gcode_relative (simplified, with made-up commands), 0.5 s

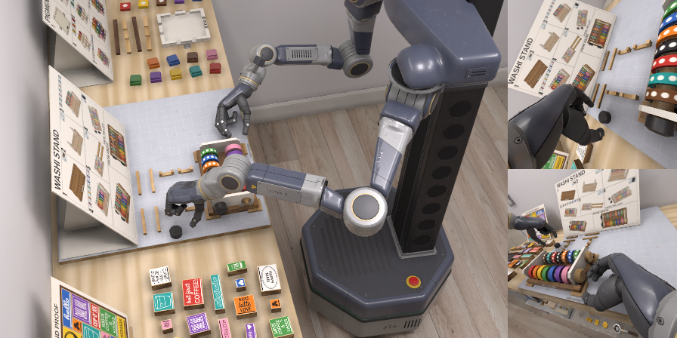R 467 -28 46, -5 82 -57, 100 6 0, 30, tips 15 24 124, 24 70 125, 7 69 125, -10 40 66, -21 39 60. L 638 265 77, 24 19 -95, -81 58 -9, 31, tips 15 -15 124, 15 -79 126, 6 -43 74, -10 -40 66, -22 -39 60. Base. Camera 578 1304 1476, -8 -64 -77, -99 14 -2

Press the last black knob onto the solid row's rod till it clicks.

T1 G91 G1 X0.0 Y0.0 Z0.0 A0.0 B0.0 C0.0 S30.2
T2 G91 G1 X17.4 Y2.3 Z-21.3 A13.5 B-4.0 C-9.6 S30.8
